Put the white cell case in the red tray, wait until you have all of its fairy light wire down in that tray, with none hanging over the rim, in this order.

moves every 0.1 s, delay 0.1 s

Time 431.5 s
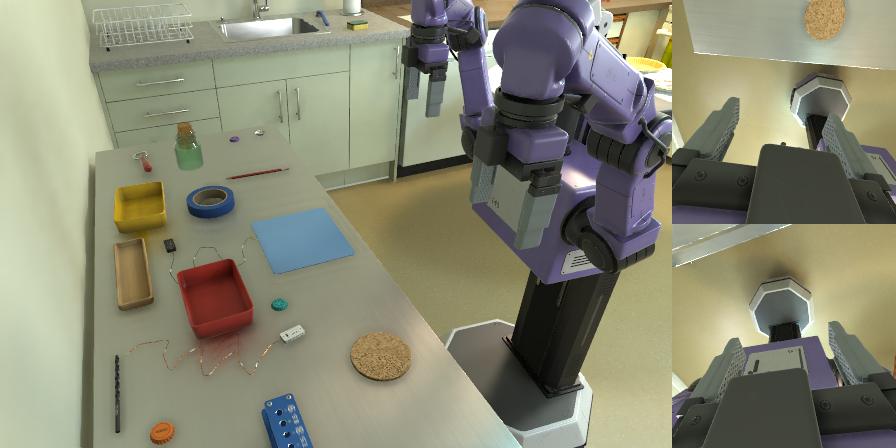C534 R545591495500600500472500596094e580568564 L552583375500600500472500596094e609573417

hold
R500498500 L500498500
R500493500e500493500 L500493500e500493500
R500486500e500485500 L500485500e500485500
R500477500e500477500 L500477500e500477500
R501471500e501474498 L500470500e499474501
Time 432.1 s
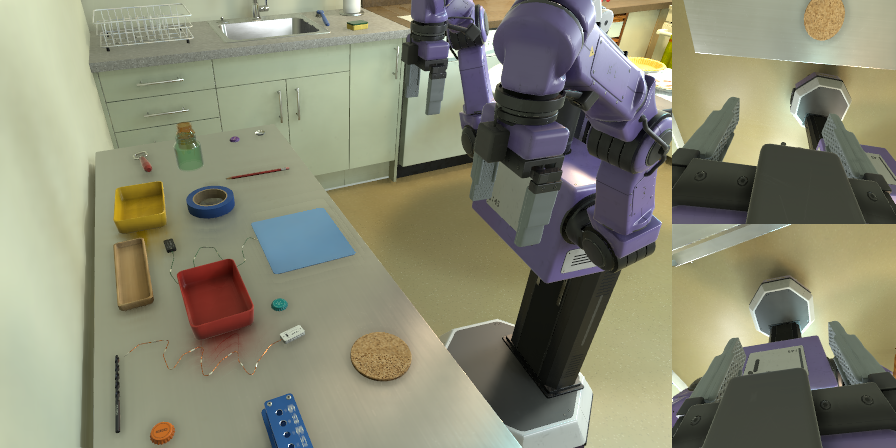C534 R545588495500600500472500596094e580564564 L552580375500600500472500596094e608570417

R501466500e501472497 L500466500e499472502
R500467500e501471497 L500466500e499471502
R500470500e500472499 L500469500e500472501
R500472501e500472500 L500470500e500472501
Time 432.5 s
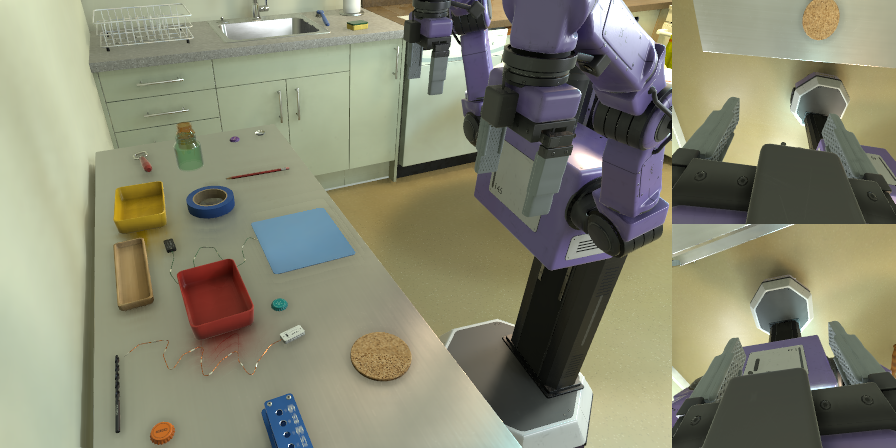C534 R545577495500600500472500596094e581554563 L552569375499600499472500596094e608560418

R500471501e500472500 L499470500e500472500
R500471500e501472500 L499470500e500472500
R500471500e500472500 L500470500e500472500
R500471500e500472499 L500470499e500472500
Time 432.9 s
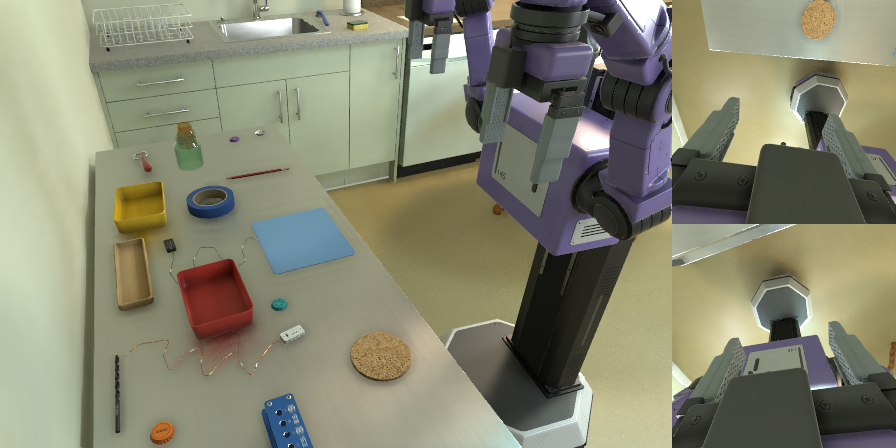C534 R545568495500600500472500596094e581547564 L552560375499600499472501596094e608552418

R500472500e500472500 L500471500e500472500
R500474500e499472501 L499473500e501472498
R500480500e498474504 L500479500e502474498
R500487500e498483503 L500486500e502482498
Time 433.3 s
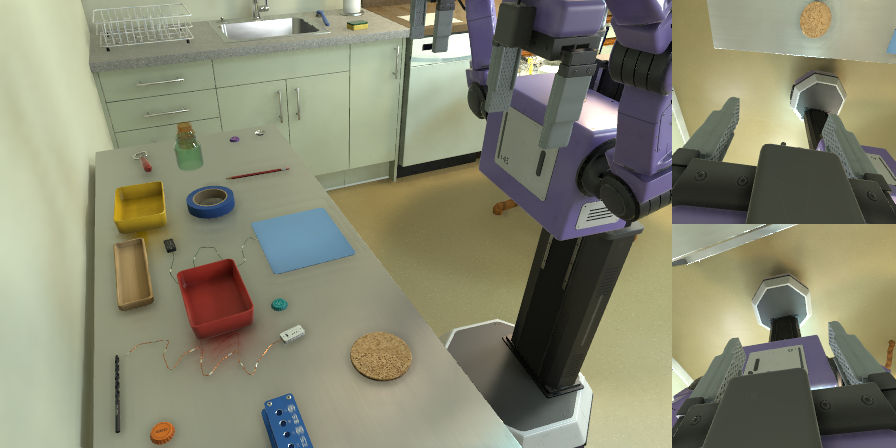C534 R545558495500600500472500596094e580534564 L552549375499600500472500596094e608540417

hold
hold
L500500500
hold
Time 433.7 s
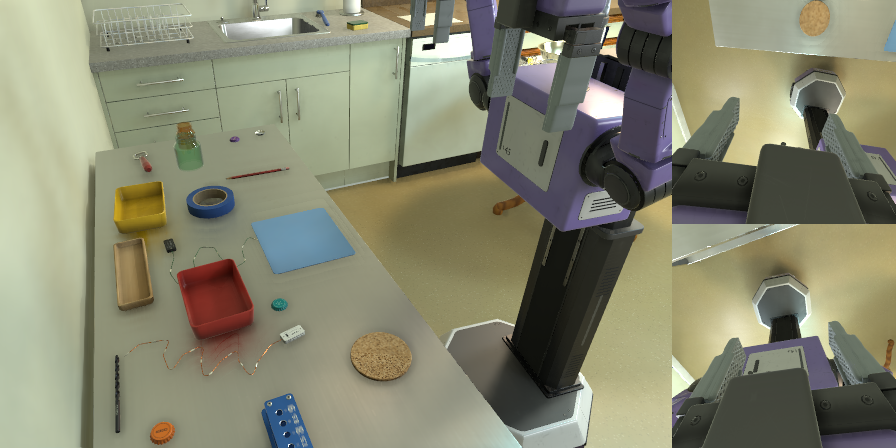C534 R545556495500600500472500596094e580532564 L552547375500600500472500596094e609538417

hold
B500500499
B502500492
B506500479
R499500501 L498500501 B510500463
B514499448
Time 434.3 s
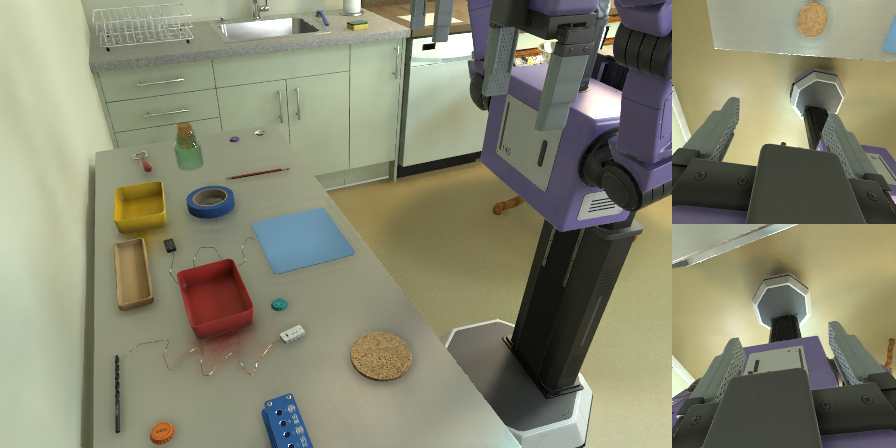C534 R545555497500600500474500597094e581532565 L549547377500600500474500597094e606538417

B517499436
R499500503 B519499427
R500500502 L499499502 B520499423
Le497500504 B521498421
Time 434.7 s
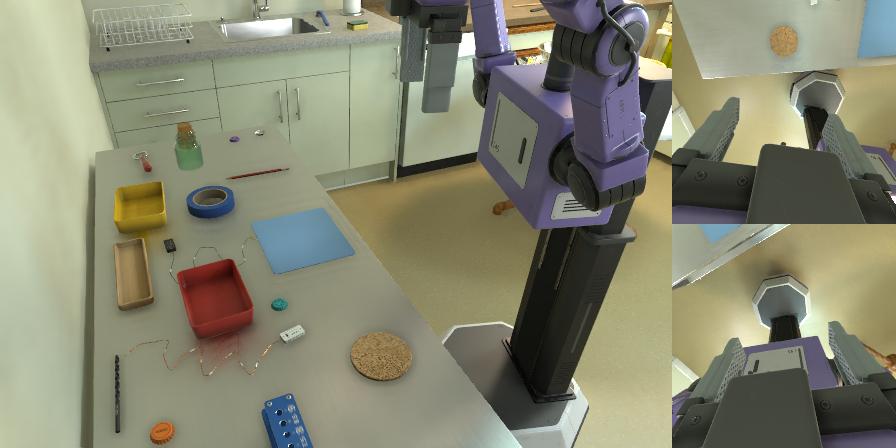C534 R538556511500600500490500600094e586532572 L522547391500600500491500600094e586538422

B521498424
B519499430
B517499440
B513499451
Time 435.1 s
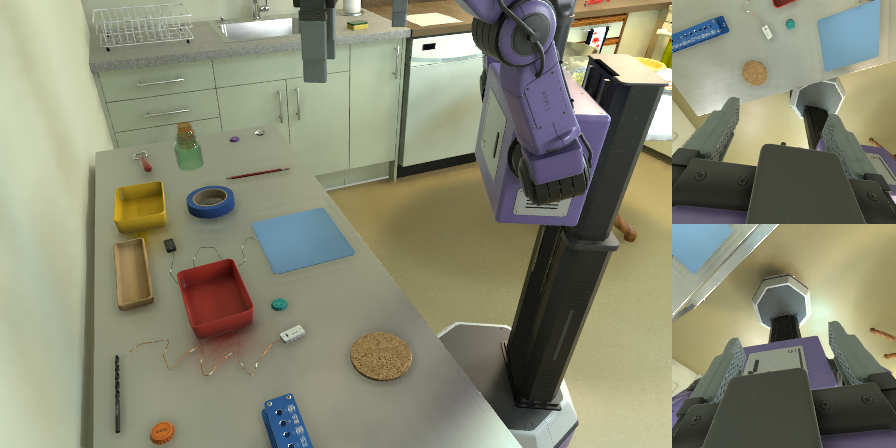C534 R533556530500600500512500599094e593532580 L493547417500600500512500599094e561538434

B509500465
L502499498 B505500481
R501499498
L502500497e502499495
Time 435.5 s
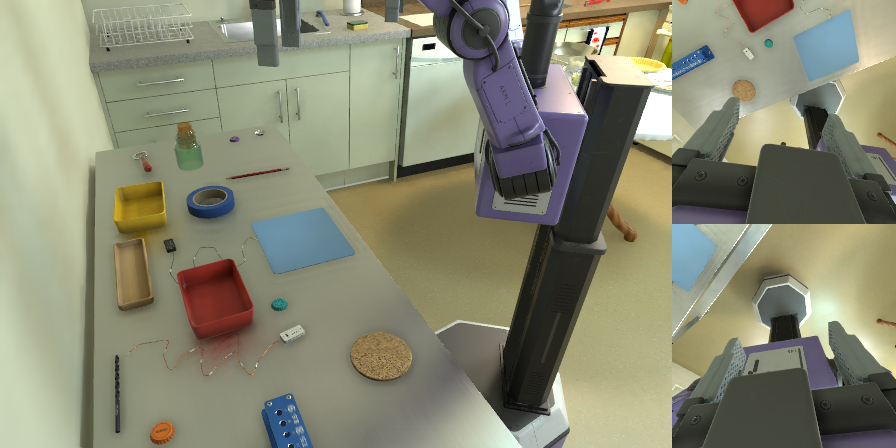C534 R533556540500600500522500598094e598532583 L481547431500600500522500597094e550538441

hold
hold
hold
hold
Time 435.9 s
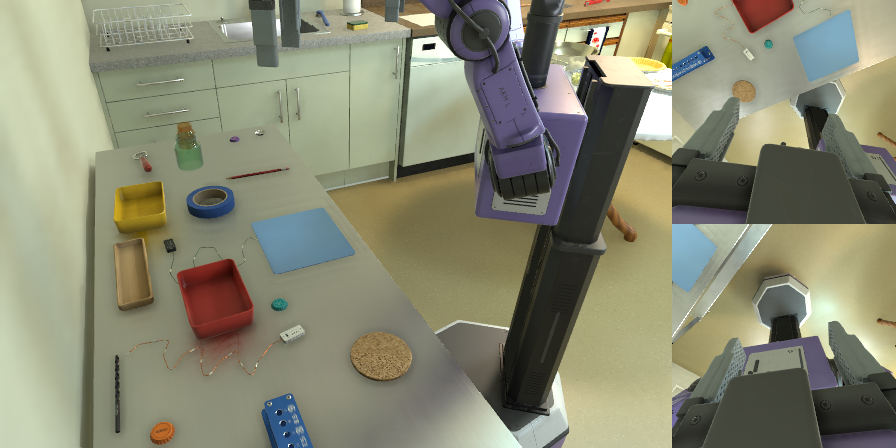C534 R533555539500600500522500597094e597532582 L481547431500600500522500597094e551538440

L501504491500497500495
L502509480500494500490
L503520469500490500500
L503531466500488500496
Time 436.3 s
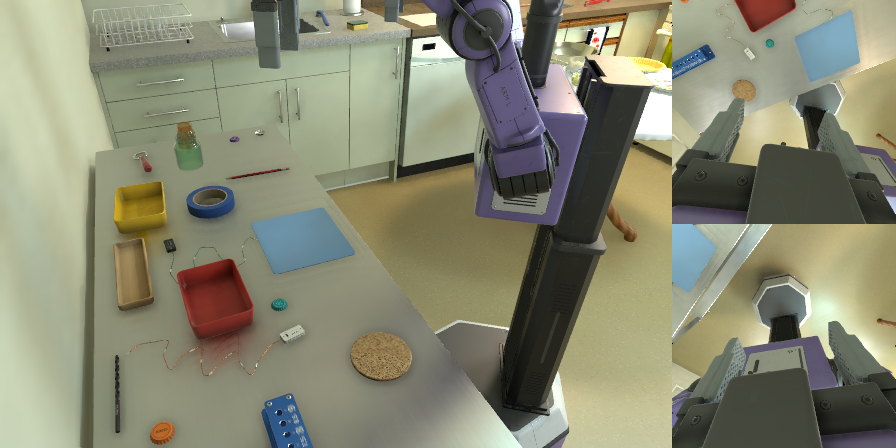C534 R533555539500600500522500598094e597532582 L481549427500600500518500598084e553537438

L503542465500486500500
L503549467500485500495
L503554471499485500500
L502557474499484500495e509495510
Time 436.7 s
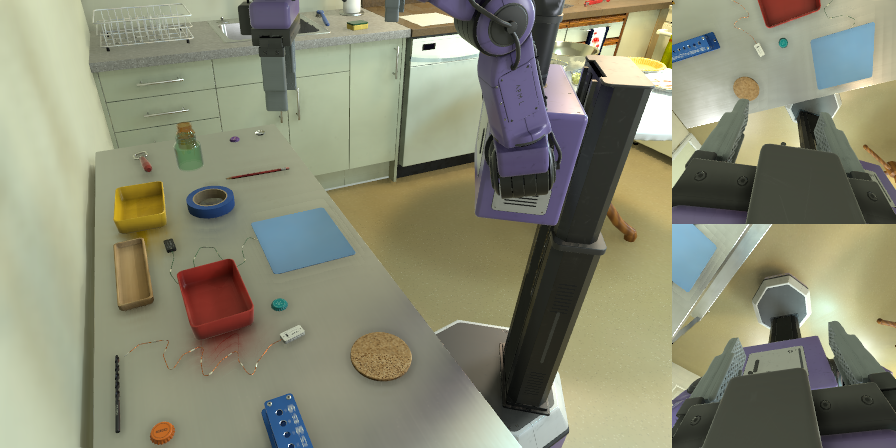C534 R533555539500600500522500598094e597532582 L482561417500600500504500600075e558535436

L502558477499484500500e500497523
L502559479500483501495e490501533
L502559482500484501500e483505535
L501560484500484501495e481507527
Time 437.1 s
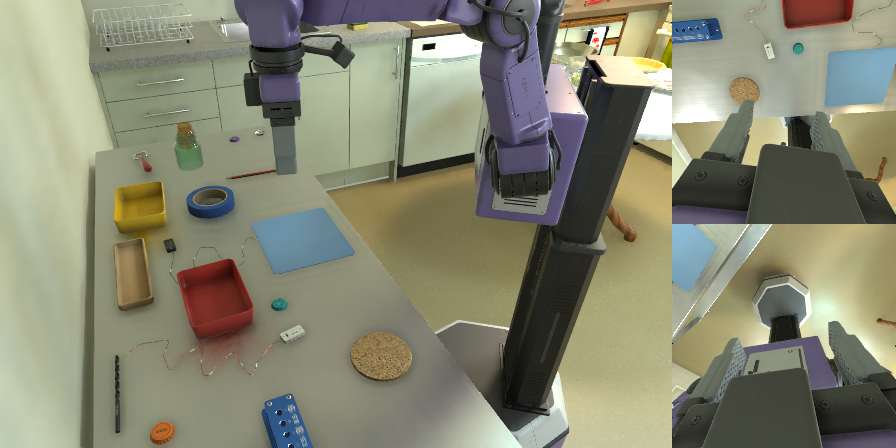C534 R533555539500600500522500598094e597532582 L483584408500600500483500598065e558534444

L501560486499484500500
L501562488499483500496
L502562490499483500500
L501562492500484500495
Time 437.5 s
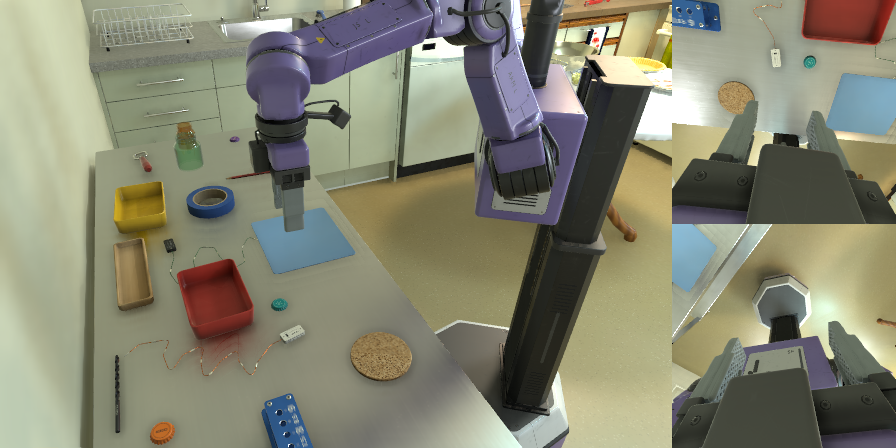C534 R533555539500600500522500598094e597532582 L483602403500600500466500594056e553536448

L501558495500485500500
L500553497500487500495e480512503
L500542498500489501500
L500532499500492501500
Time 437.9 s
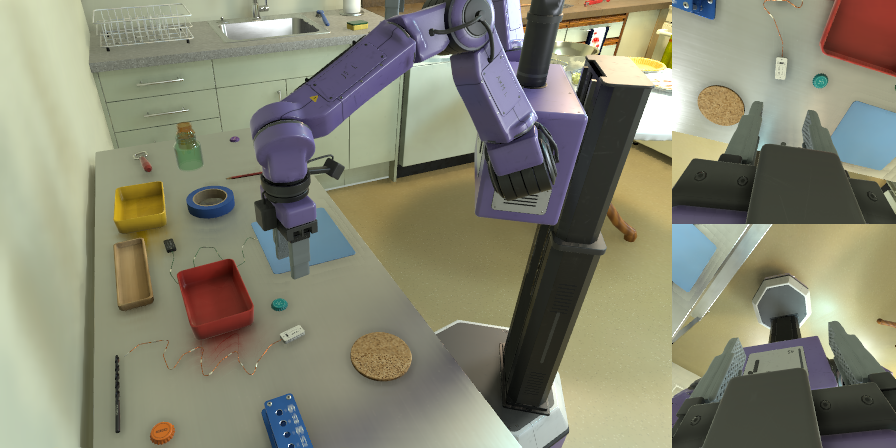C534 R533555539500600500522500598094e598532582 L483623401501600500449500586046e546540449

L500518500500495501500
hold
hold
hold
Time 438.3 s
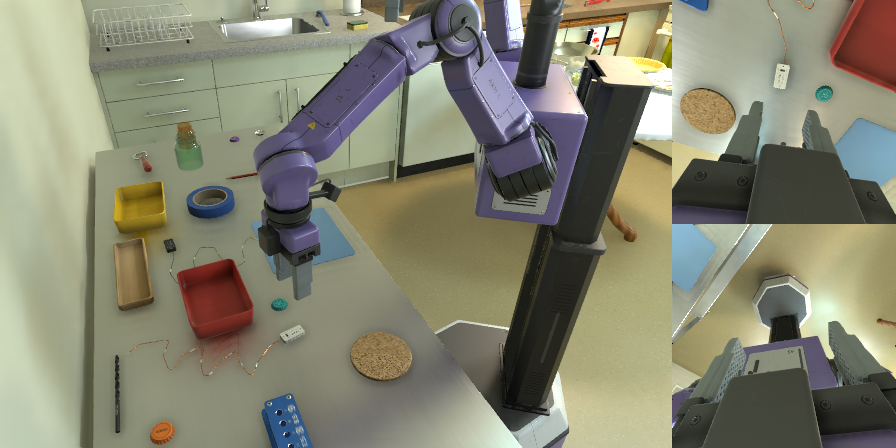C534 R533555539500600500522500598094e598532582 L483631401500600500443500582046e543542449

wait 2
L499514497500500500497
L497529494499500499497
L496544491
L494548490
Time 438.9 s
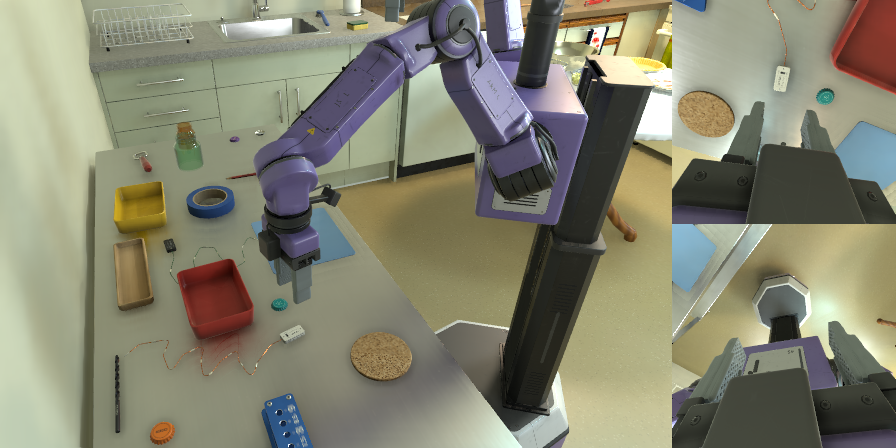C534 R533555539500600500522500598094e598532582 L483635400500600500443500582043e541543448

L496546493
L498539497
L500528500
L501518500500500501500e493508499
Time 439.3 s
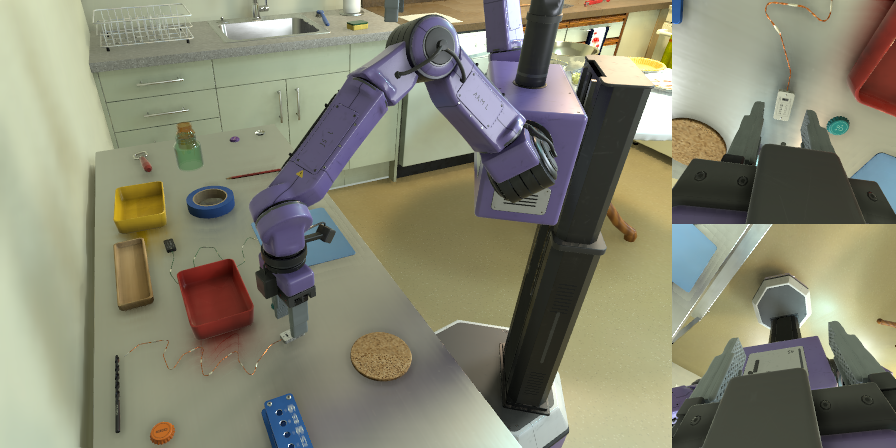C534 R533555539500600500522500598094e597532582 L481652397501600500443501582043e533550443

L501509500
hold
hold
L500500500
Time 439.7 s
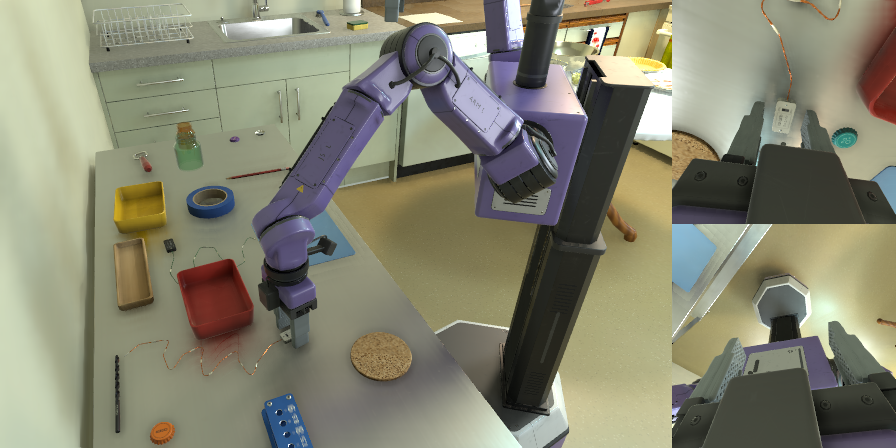C534 R533555539500600500522500597094e597532582 L482655397500600500443500582043e532551444

hold
L500500500500500500495
hold
L500500500500500500495
hold
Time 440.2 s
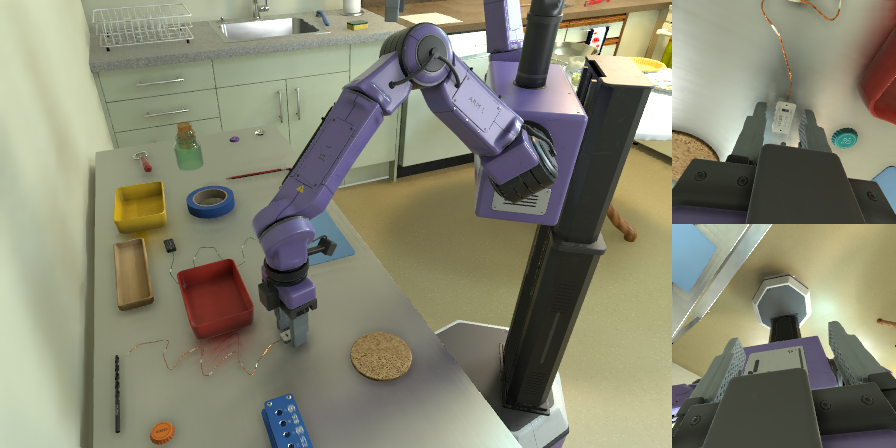C534 R533555539500600500522500597094e597532582 L482655397500600500443500582033e532552444

L500500500500500500495
hold
L500500500500500500495
hold
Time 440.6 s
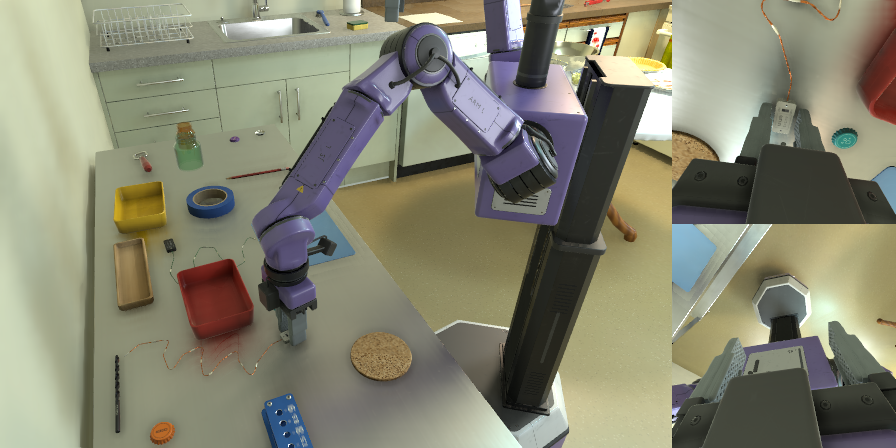C534 R533555539500600500522500597094e597532582 L481655397500600500443500582028e532552444

L500499500500500500495
hold
L500499500500500500495
hold
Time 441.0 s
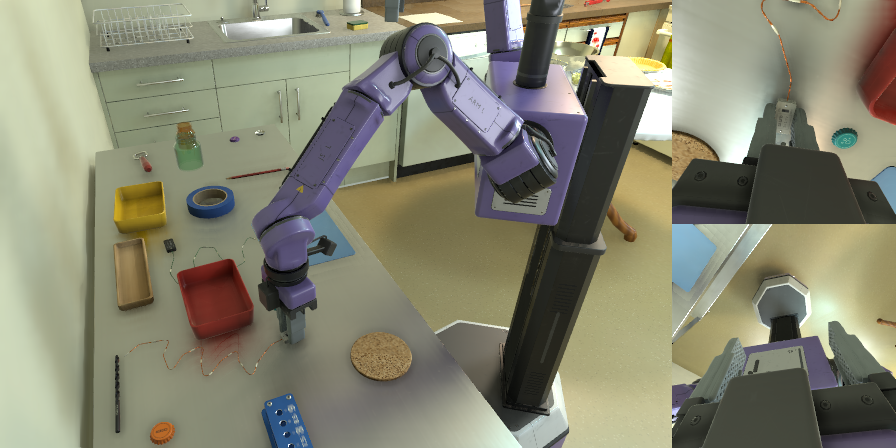C534 R533555539500600500522500598094e597532582 L481655397500600500443500582019e532552444

L500499500
L500491500
L500480500
L500464501
L501453501
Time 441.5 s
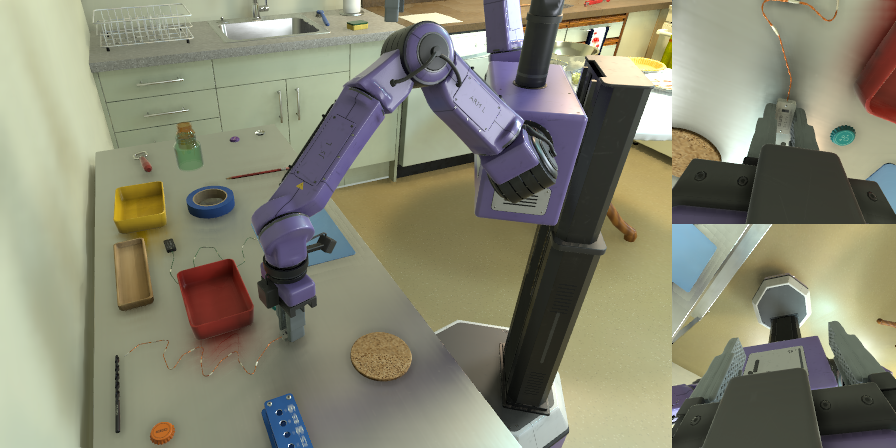C534 R533555539500600500522500598094e597532582 L481651397500600500443500582019e534549444

L501445501500502500500
L500443500500505500500
L500444499500511499500e519485503
L499448499500516499500
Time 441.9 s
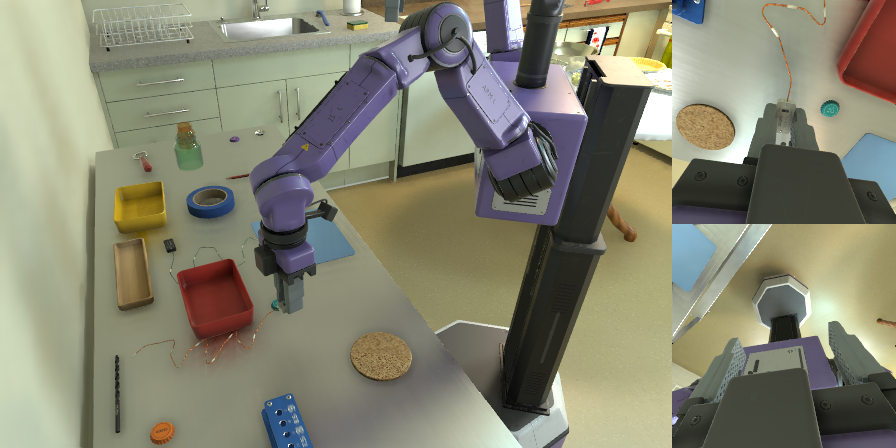C534 R533555539500600500522500597094e597532582 L482636397500600499445500583019e540544446

L499451499500519499500
L499452499500520500500
L499452499500521500500
L499452499500521500500
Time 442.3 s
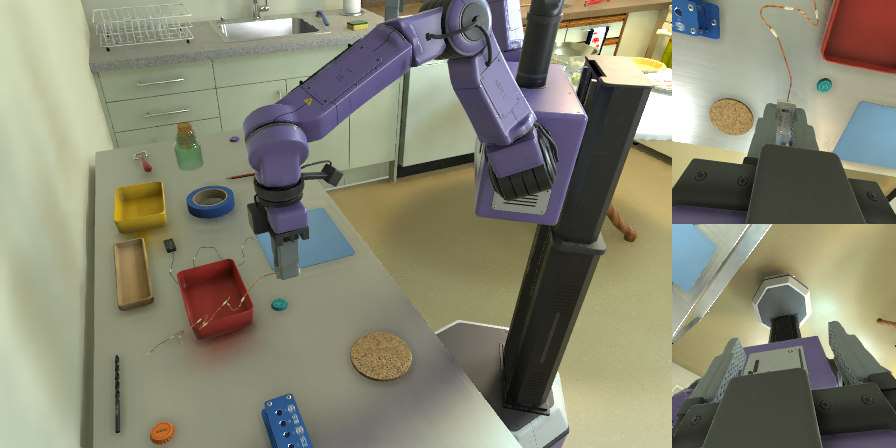C534 R533555539500600500522500598094e597532582 L481618397500600499463501593019e546540445

L499452500500521500500
L498452500500521500500
L498452499500521500500
L497452498500521499500e504499487
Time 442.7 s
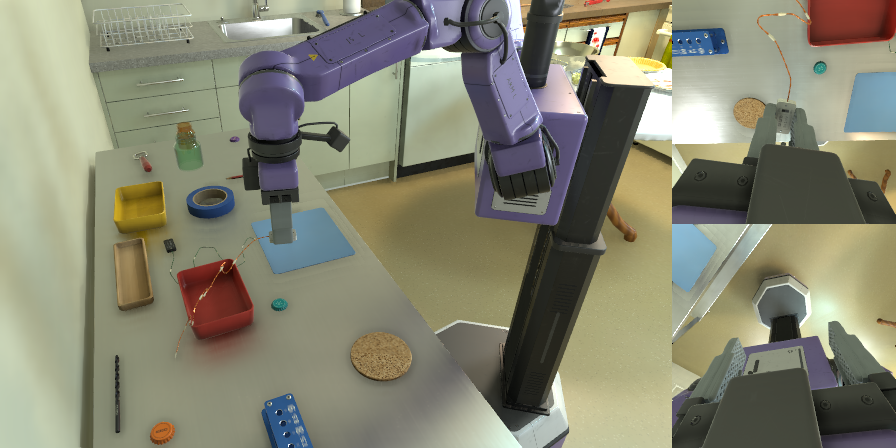C534 R533555539500600500522500598094e597532582 L481599397500600499491501600019e552537441

L496453497500521499500e501502486
L494454496500521499500e497504484
L491457495500520500500e493507481
L488462493501519500500e486511479
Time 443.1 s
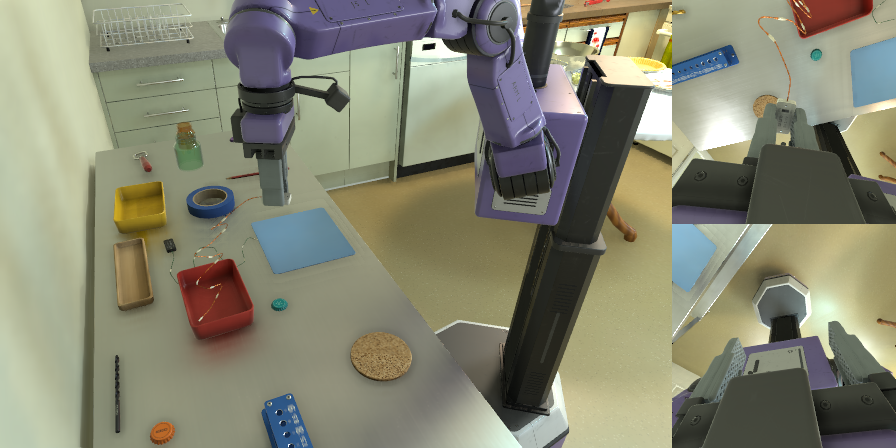C534 R533555539500600500522500598094e597532582 L480585396500600499513501599019e553537437

L484473490501517500500
L480485488500514500500
L480497488500511500500
L482503489500509500500
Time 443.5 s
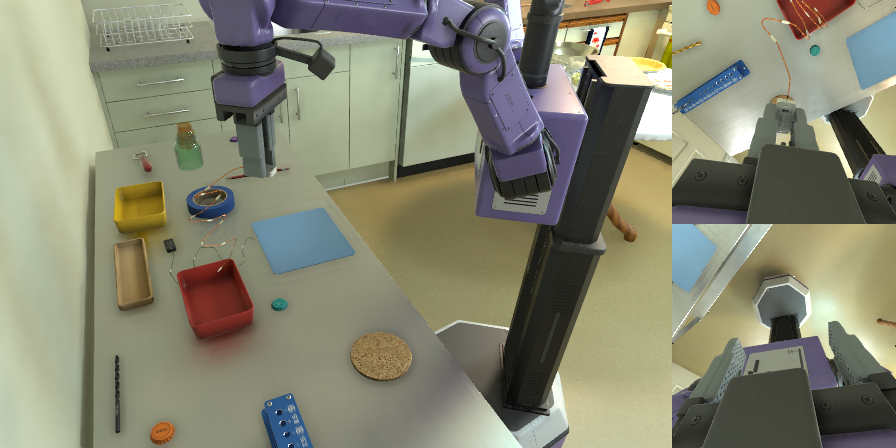C534 R533555539500600500522500598094e598532582 L474573392500600499535500594019e544543428

L486505492500507500500
L491503495500505501500
L495502498
hold
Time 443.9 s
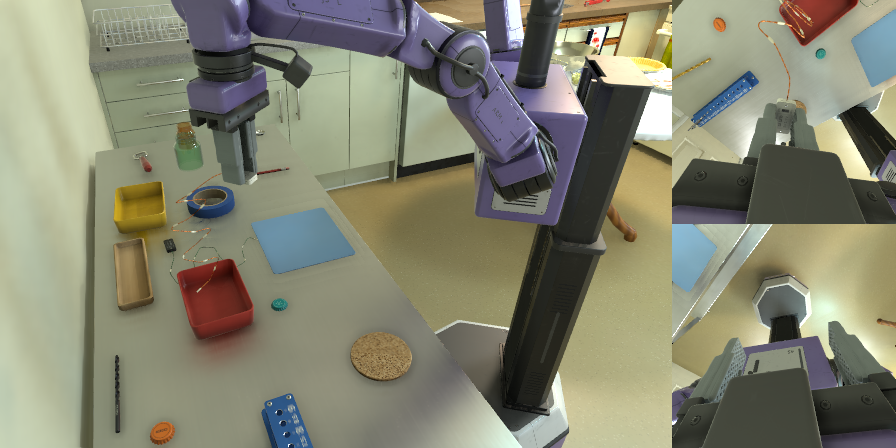C534 R533555539500600500522500598094e598532582 L469575390500600500543500590019e540548425

hold
hold
hold
hold
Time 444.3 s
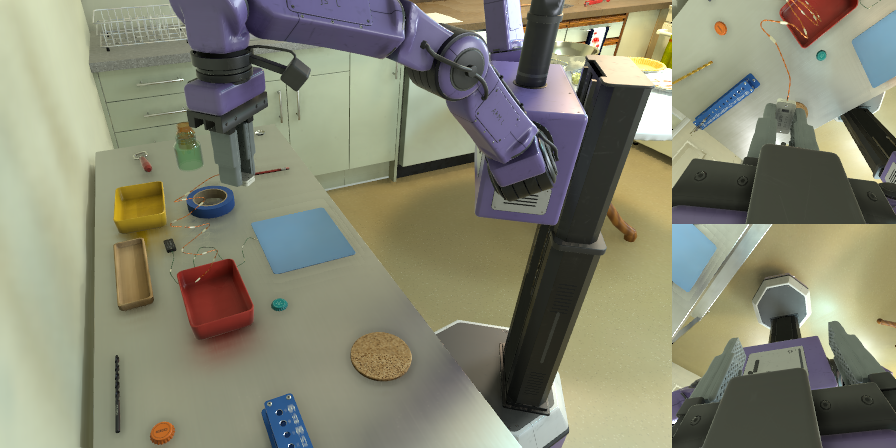C534 R533555539500600500522500597094e597532582 L469575390499600500543501590019e540548425

hold
hold
L497514493494499495500
L493528486489499491500
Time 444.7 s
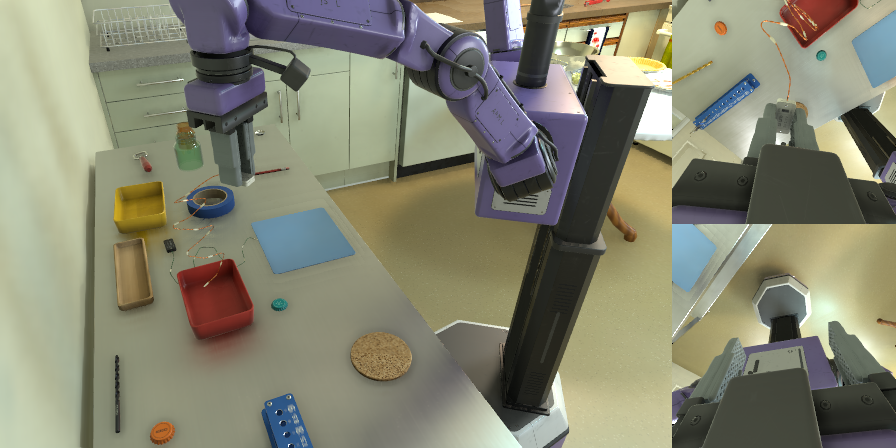C534 R533555539500600500522500598094e597532582 L469575390500600500543501590019e540548425

L489540485485500489500
L487540490484502491500
L487538503484506495500
L488534515485509499500
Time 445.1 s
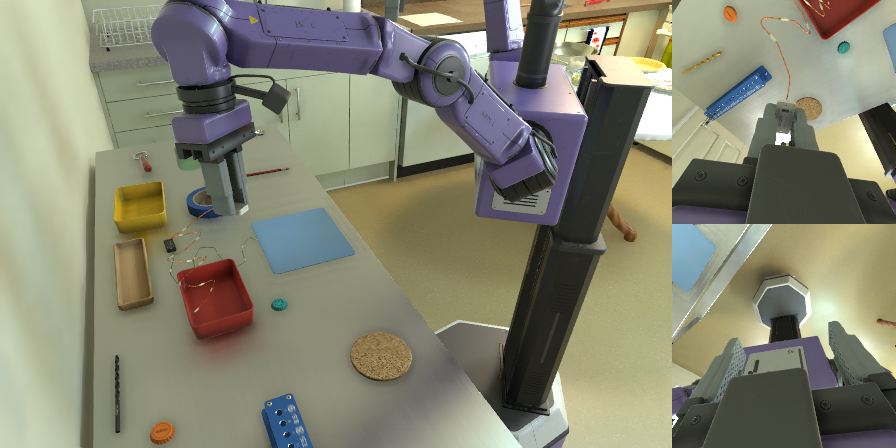C534 R533555539500600500522500598094e597532582 L465588385511598483544510589019e533552431

L489533527487513503500
L491532535489516504500
L494534540491518504500
L497536541493518503500
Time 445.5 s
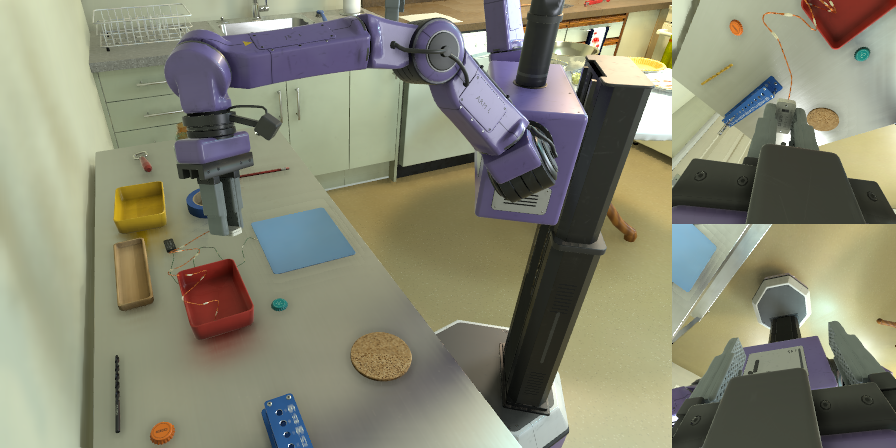C534 R533555539500600500522500597094e597532582 L462599394505594467556525579019e537546446

L501538539497517501500
L503539534500515499500e509496524
L504539524503512498500e502500512
L504540513505507496500
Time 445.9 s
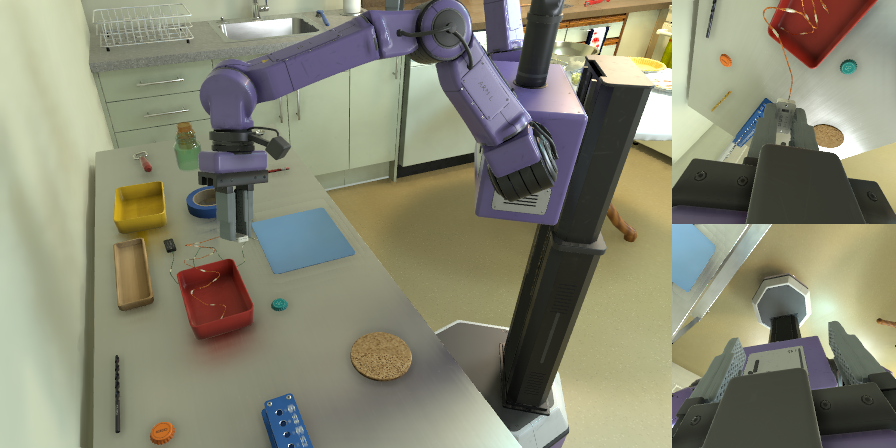C534 R533555539500600500522500597094e597532582 L462611406497593463569529567019e541544454

L504540500507503494500
L504539491507499492500
L503537483505496489500
L500535480502494487500
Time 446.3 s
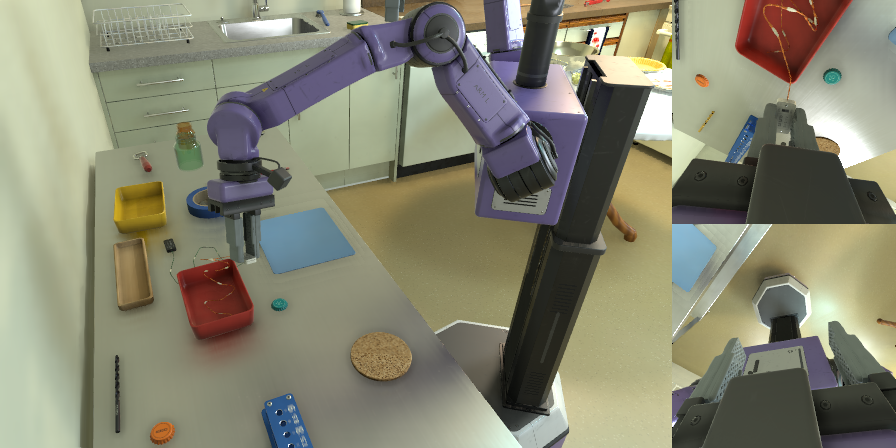C534 R533555539500600500522500597094e597532582 L463625408501595469574520564019e537547453

L495533481500494486500
L489533486500495487500
L481532496502497490500
L475531506505500494500
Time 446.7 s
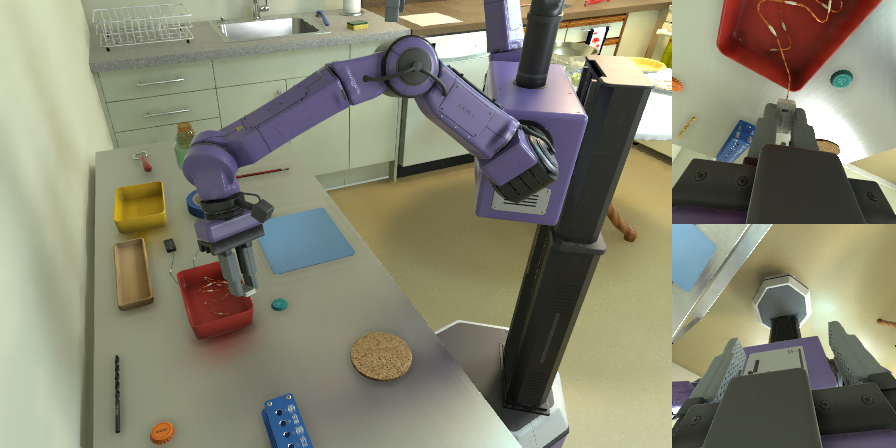C534 R533555539500600500522500598094e598532582 L461638401521594472572505570019e523562444

L471529514508503500500
L471527518511506504500
L477523515514508509500
L485520510515508512500
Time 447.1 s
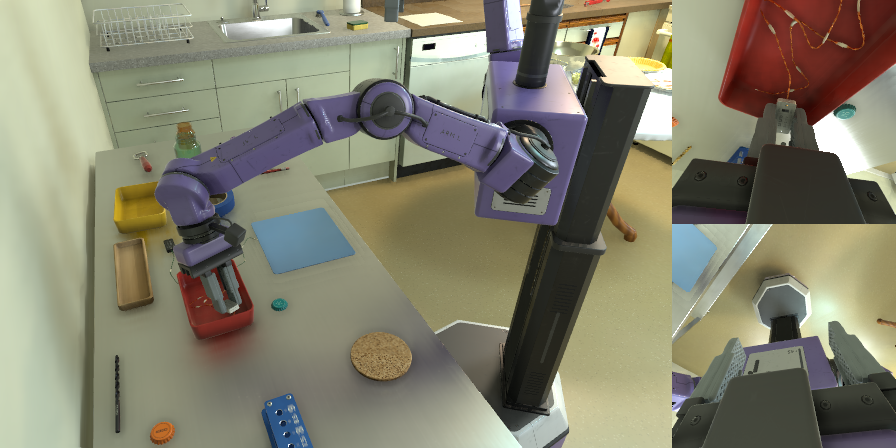C534 R533555539500600500522500598094e598532582 L453647405522595478573498568019e518572440

L495516503516508516500
L501512499515507516500
L504507498511505512500
hold
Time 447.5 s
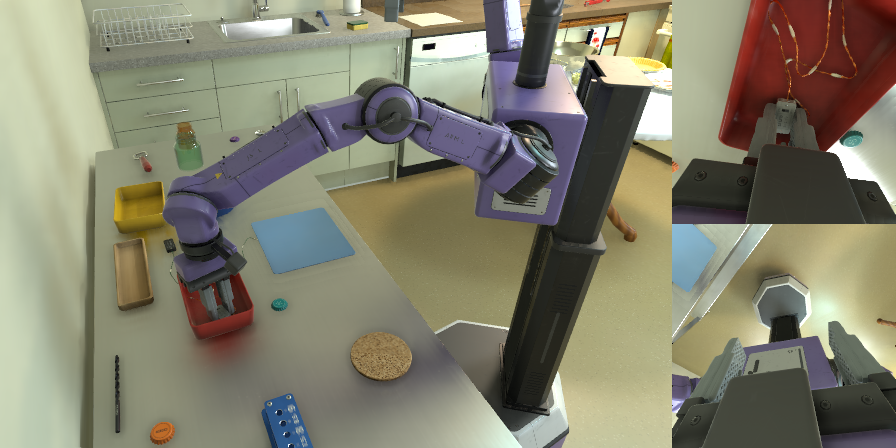C534 R533555539500600500522500598094e597532582 L450654407504600497580499560019e522566433

hold
hold
hold
L500499499500500500515
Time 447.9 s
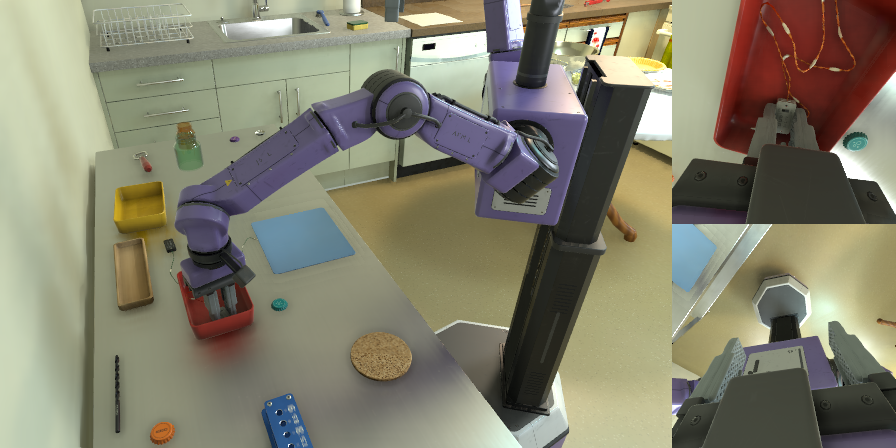C534 R533555539500600500522500597094e597532582 L450654407501600500581500559019e523566432

L500499499500500500511
hold
hold
L500499501
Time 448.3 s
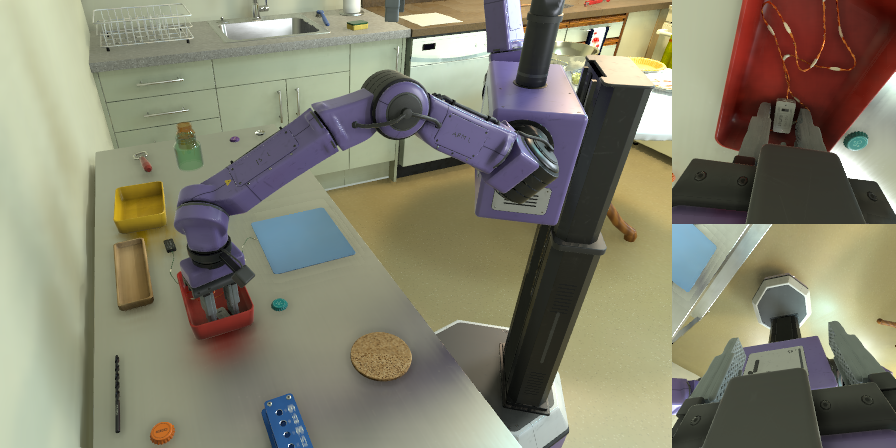C534 R533555539500600500522500597094e597532582 L450654407501600500581500559030e523566432

L501489500
L501477500
L500461500e509485504
L500449500
L500441500
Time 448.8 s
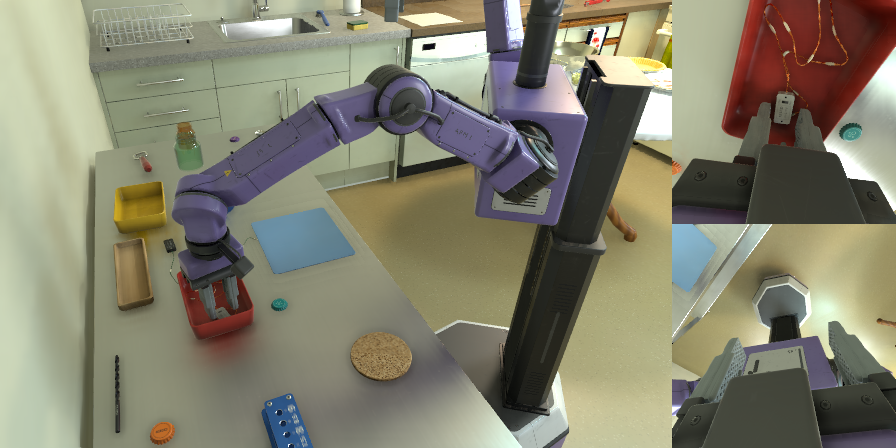C534 R533555539500600500522500598094e597532582 L450648407501600500581500559030e524563432

L501438500500500500531
L500442500
L500449500500500500540
L500463500500500499533
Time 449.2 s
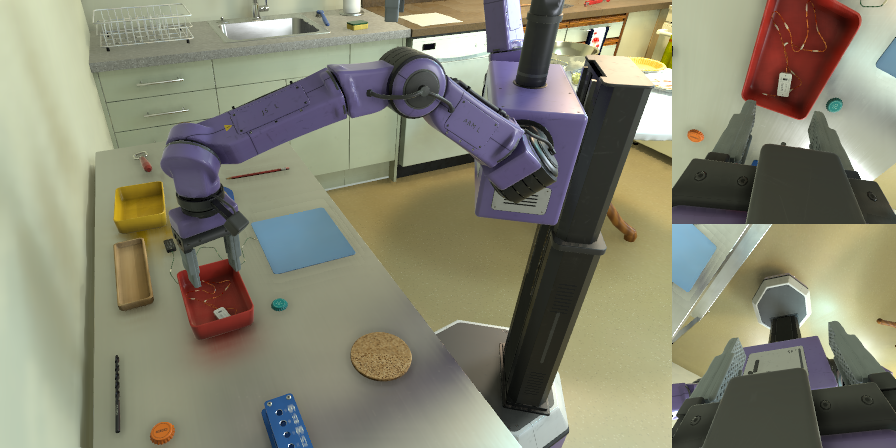C534 R533555539500600500522500598094e597532582 L450625407500600500581500559076e529556432

L500476500
L500488500
L500495500500500500500
hold
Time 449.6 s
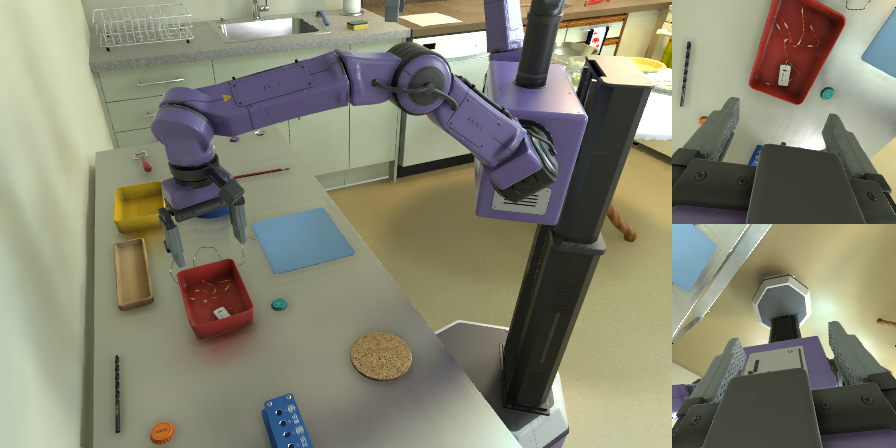C534 R533555539500600500522500598094e597532582 L450617407501600500581500558094e530556432

hold
hold
hold
hold
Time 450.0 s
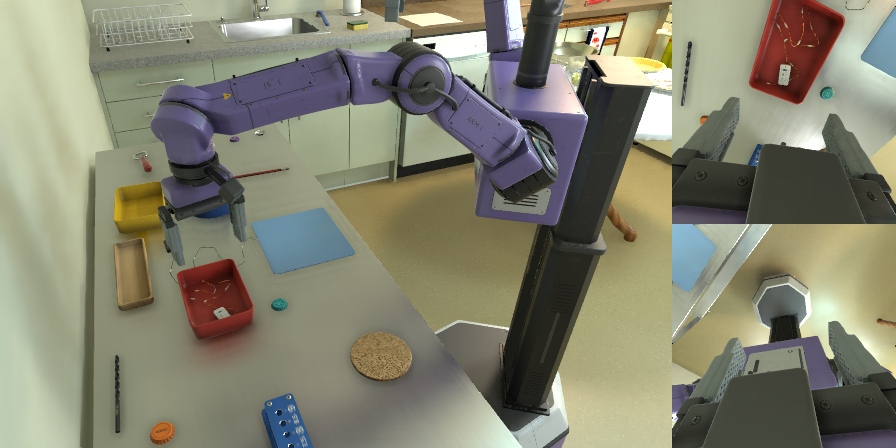C534 R533555539500600500522500598094e597532582 L450616407500600500581500559094e530556432

hold
hold
hold
hold
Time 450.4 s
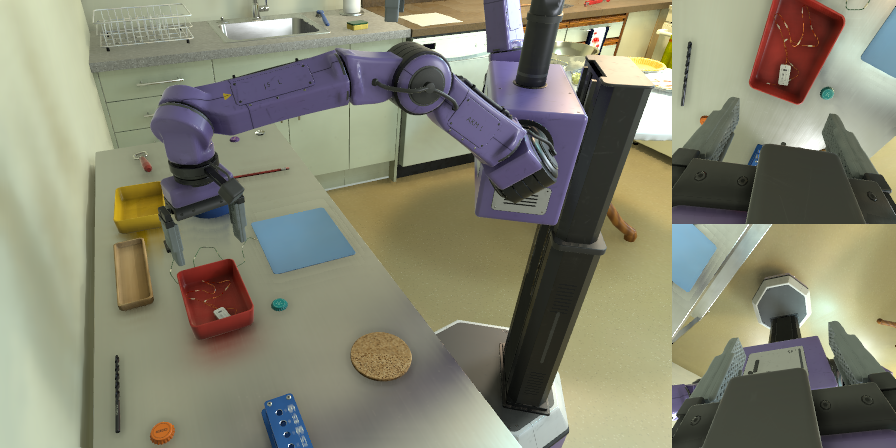C534 R533555539500600500522500598094e597532582 L450617407500600500581500559094e530556432

hold
hold
hold
hold
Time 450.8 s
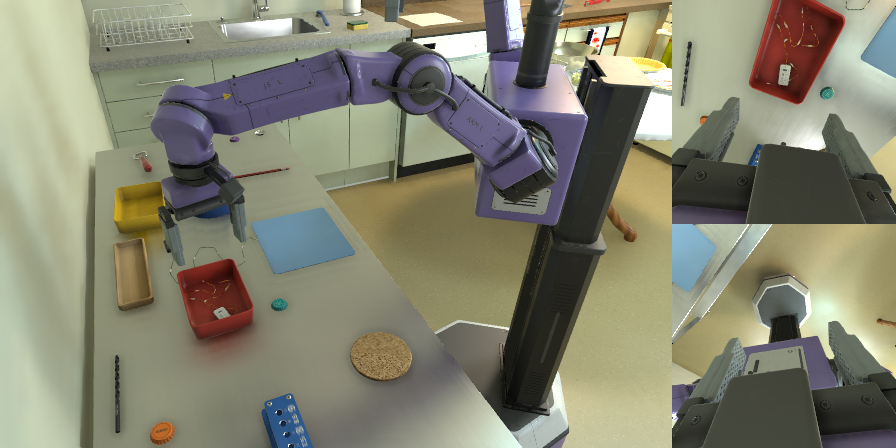C534 R533555539500600500522500597094e597532582 L450617407500600500581500559094e530556432

hold
hold
